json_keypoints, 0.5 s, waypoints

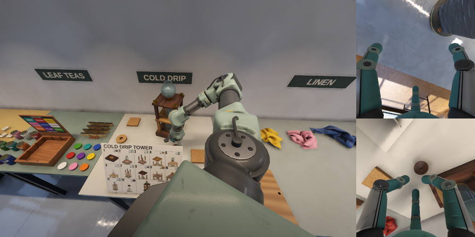R 333 -465 112, 3 -6 -100, 75 -65 7, 32, tips 0 -24 147, 20 12 146, -21 12 147. L 96 539 450, 0 0 -100, 0 -100 0, 142, tips 0 82 147, 71 -41 147, -71 -41 147. Base. Head -57 43. Camera 69 -70 775, 40 -61 -69, -84 -55 0
{"right": {"points": [328.7, -457.3, 231.6, 313.4, -448.2, 110.1, 352.3, -481.9, 113.6], "thumb": [0.0, -23.7, 146.6], "index": [20.3, 12.0, 146.1], "middle": [-20.8, 12.1, 147.1]}, "left": {"points": [96.4, 539.2, 570.1, 96.0, 458.2, 450.0, 96.1, 620.3, 450.1], "thumb": [0.0, 82.0, 146.6], "index": [71.1, -41.1, 146.5], "middle": [-71.1, -41.0, 146.5]}, "base": [0.0, 0.0, 0.000], "head": [-0.991, 0.755]}

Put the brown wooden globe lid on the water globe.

{"right": {"points": [355.9, -474.3, 177.3, 334.8, -460.2, 57.3, 377.7, -488.0, 57.4], "thumb": [0.0, -23.9, 146.7], "index": [20.5, 12.2, 146.2], "middle": [-21.0, 12.4, 146.7]}, "left": {"points": [96.6, 538.9, 570.0, 96.0, 457.9, 449.9, 96.1, 620.0, 450.0]}, "base": [0.1, 0.0, 0.000]}
